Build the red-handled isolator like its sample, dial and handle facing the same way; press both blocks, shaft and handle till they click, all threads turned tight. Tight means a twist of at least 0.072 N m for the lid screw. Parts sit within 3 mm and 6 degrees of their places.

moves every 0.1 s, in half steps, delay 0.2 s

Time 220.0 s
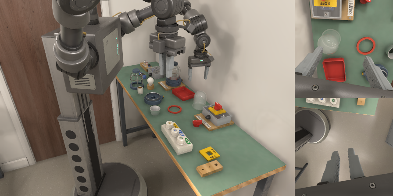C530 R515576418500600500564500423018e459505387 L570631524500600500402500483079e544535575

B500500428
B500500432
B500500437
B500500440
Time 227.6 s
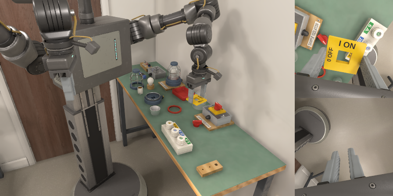C530 R449576387500600500512500401018e386504389 L557631472500600500419500441065e573541528

B500500520
B500500527
R504498502 L504500504 B500500535
B500500543
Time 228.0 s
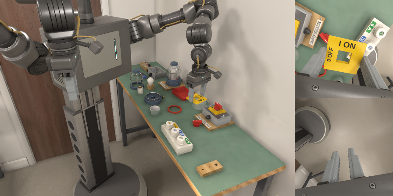C530 R452576387500600500515500401018e389504388 L558631476500600500421500439065e572541532

R502500502 B500500550
L500500502 B500500556
B500500563
R502498502 B500500568
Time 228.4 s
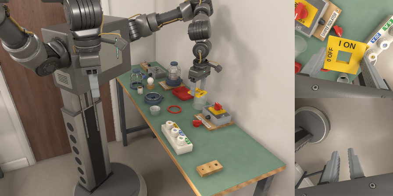C530 R468576391500600500527500404018e405504384 L562631492500600500429500430065e569541549

B500500572
L500500502 B500500577
R500500502 B500500581
B500500582
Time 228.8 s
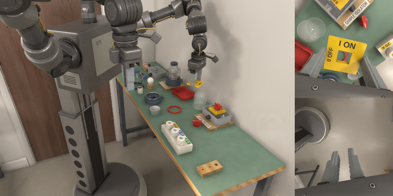C530 R491576401500600500545500411018e431504382 L564631519500600500444500417065e560541576

L498498502 B500500585
B500500586
B500500585
B500500585
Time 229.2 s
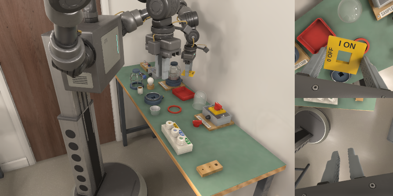C530 R517576420500600500565500424018e463504387 L559631552500600500465500406065e541541607

B500500583
B500500583
L500500500 B500500580
B500500577
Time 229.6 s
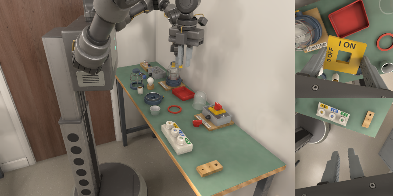C530 R538576445500600500582500443018e493504400 L545631583500600500490500401065e514541632

B500500571
B500500567
B500500560
R498500496 L500498496502500500500 B500500555
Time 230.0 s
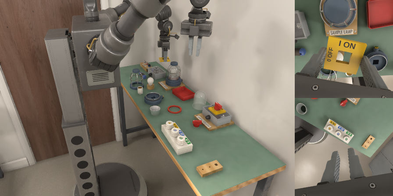C530 R550576472500600500593500463018e518504418 L527631609500600499512499401065e486541649

B500500549
B500500541
R500500498 B500500533
B500500525
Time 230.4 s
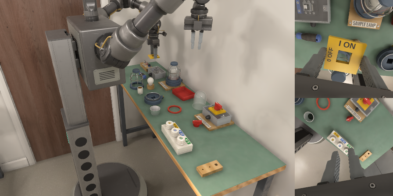C530 R555576493500600500598500478018e532504434 L510631623500600500528500404065e463540656

B500500518
R500500496 L502500496 B500500510
R500500496
hold
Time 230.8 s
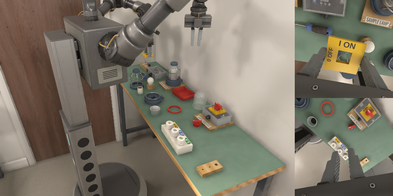C530 R557576503500600500599500486018e538504442 L501631630500600500536500407065e452540658

hold
hold
hold
L508514517
